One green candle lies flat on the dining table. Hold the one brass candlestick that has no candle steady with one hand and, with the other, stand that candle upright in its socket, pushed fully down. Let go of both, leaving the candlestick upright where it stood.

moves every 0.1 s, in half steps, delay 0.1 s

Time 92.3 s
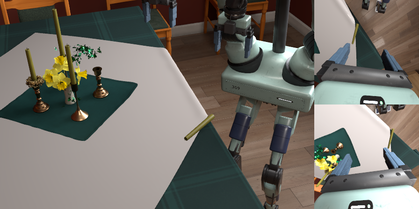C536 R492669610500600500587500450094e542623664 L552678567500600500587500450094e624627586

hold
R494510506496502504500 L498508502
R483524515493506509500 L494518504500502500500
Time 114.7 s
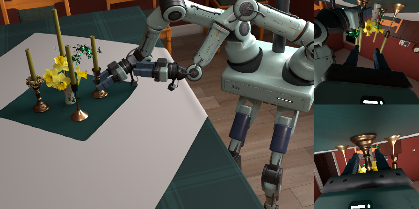C536 R422746630414537464539500408048e504660628 L466718616401499517483500401044e571665628

hold
R508496505
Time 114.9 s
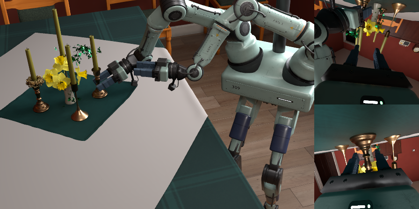C536 R422746630414537464539500408048e504660628 L466718616401498517483500401044e571665628

R525490510
R548480520
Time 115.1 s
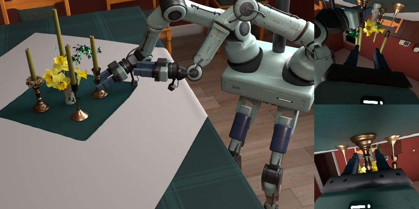C536 R423745631415537464539500408048e504660628 L466718616401499517483500401044e571665628

R568470529e525456514
R581464534
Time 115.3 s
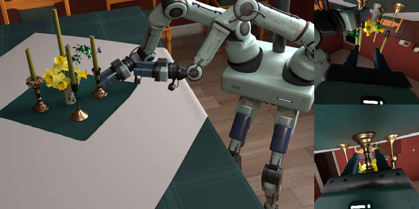C536 R427744633414537464539500408048e505658629 L466718616401499517483500401044e571665628

R587462535
R581464532
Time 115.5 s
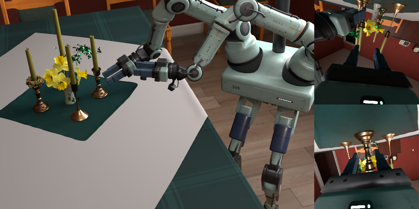C536 R434740635414537464539500408048e508653631 L466718616401499517483500401044e571665628

R566472527
R544480519
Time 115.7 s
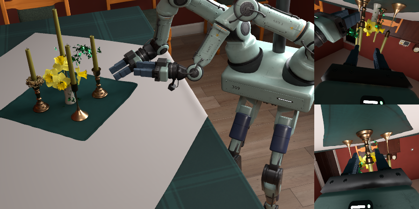C536 R441737638414537464539500408048e511648634 L466718616401498517483500401044e571665628

R523490510
hold
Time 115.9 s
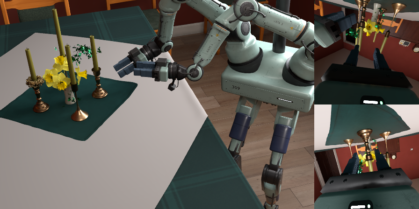C536 R445736640414537464539500408048e512645636 L466718616401498517483500401044e571665628

hold
hold
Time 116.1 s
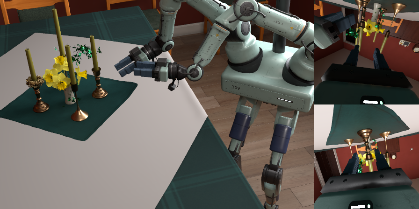C536 R445735640414537464539500408048e513645637 L466718616401498517483500401044e571665628

hold
hold
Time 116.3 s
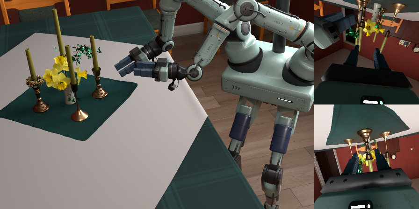C536 R445735640414537464539500408048e513645637 L466718616401499517483500401044e571665628

hold
hold
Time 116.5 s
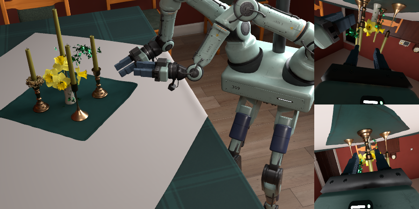C536 R445735640414537464539500408048e513645637 L466718616401499517483500401044e571665628

hold
hold
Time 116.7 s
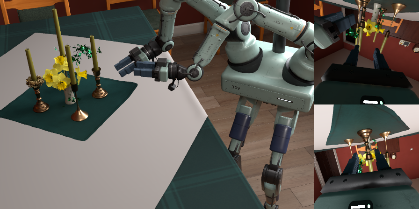C536 R445735640415537464539500408048e513645637 L466718616401499517483500401044e571665628

done
